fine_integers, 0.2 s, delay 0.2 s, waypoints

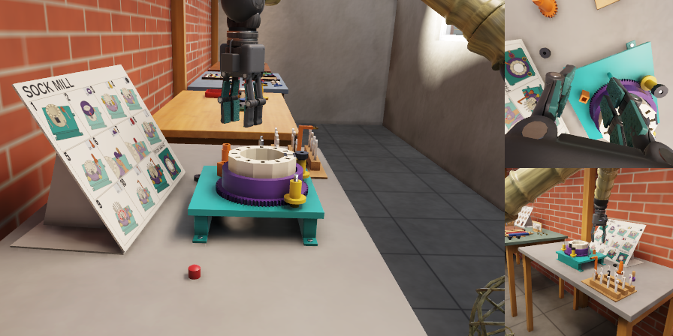R 710 -160 176, -1 0 -100, -82 58 1, 49. Base. Camera 657 751 346, 3 -95 -30, -100 -4 3
70980,-16039,17593,14408,-27853,-85,4933,0,0,0

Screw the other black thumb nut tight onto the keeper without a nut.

73158,-17296,16626,17758,-25908,-8,5122,4,0,7
